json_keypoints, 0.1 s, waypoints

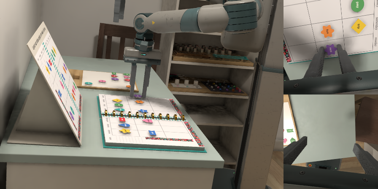R 624 -16 232, 0 0 -100, 0 -100 0, 128. L 440 525 33, 0 0 -100, 97 25 0, 34. Base. Camera 300 2034 478, 8 -96 -28, -99 -12 11
{"right": {"points": [624.4, -16.1, 351.8, 624.3, 57.7, 231.6, 624.2, -90.3, 231.9]}, "left": {"points": [440.2, 524.8, 153.2, 466.5, 531.4, 33.3, 414.3, 518.0, 33.2]}, "base": [0.0, 0.0, 0.000]}

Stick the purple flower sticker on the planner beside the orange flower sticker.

{"right": {"points": [624.3, -16.3, 351.8, 624.3, 57.6, 231.7, 624.2, -90.4, 231.9]}, "left": {"points": [440.6, 524.1, 147.4, 464.7, 530.3, 27.5, 417.5, 518.2, 27.3]}, "base": [0.3, 0.5, -0.001]}
